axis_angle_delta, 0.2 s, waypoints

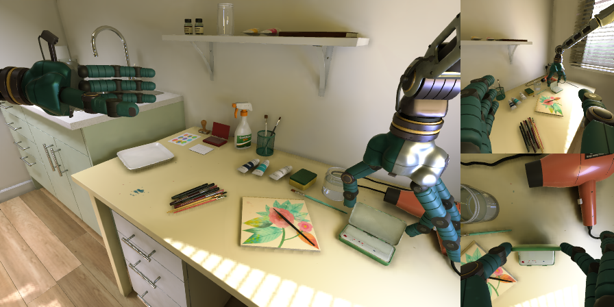R 837 -326 78, 9 -1 -100, -16 -99 0, 120, tips 0 -78 231, 37 152 216, 0 70 234, -37 152 216. L 551 244 356, 68 -72 -10, -73 -69 -1, 202, tips 0 120 232, 37 -117 234, 0 -117 234, -37 -117 234. Camera 211 -279 492, 73 52 -45, 58 -81 1

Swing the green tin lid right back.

right position: 0.6 -0.2 -0.5; rotation: -0.79 0.60 -0.12 0.4; gripper: 10.5; thumb: 0.0 0.1 0.0; index: 0.0 0.0 0.0; middle: 0.0 -0.3 0.0; ring: 0.0 0.0 0.0
left position: 0.0 0.0 0.0; rotation: -0.44 -0.82 -0.37 0.2
